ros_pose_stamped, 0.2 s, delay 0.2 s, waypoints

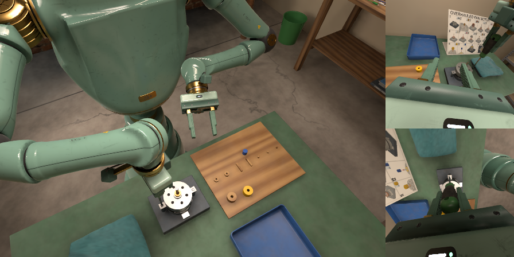R 435 -99 235, 1 -2 -100, -99 -13 0, 33. L 352 93 235, 89 -32 -33, -34 -94 -1, 52. Base. Camera 683 -125 820, -50 27 -82, 48 88 0
right_pose: {position: {x: 0.4353, y: -0.0985, z: 0.2354}, orientation: {x: 0.751, y: -0.660, z: 0.009, w: 0.006}}
right_gripper: {position: 0.0325}
left_pose: {position: {x: 0.3517, y: 0.0932, z: 0.2349}, orientation: {x: 0.802, y: -0.143, z: 0.571, w: 0.098}}
left_gripper: {position: 0.0523}
base: {forward: 0.0000, left: 0.0000, turn_left: 0.000}

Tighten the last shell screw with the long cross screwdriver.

right_pose: {position: {x: 0.4362, y: -0.0991, z: 0.2311}, orientation: {x: 0.676, y: -0.736, z: 0.007, w: 0.007}}
right_gripper: {position: 0.0229}
left_pose: {position: {x: 0.3531, y: 0.0935, z: 0.2350}, orientation: {x: 0.803, y: -0.143, z: 0.571, w: 0.096}}
base: {forward: 0.0003, left: 0.0001, turn_left: 0.000}
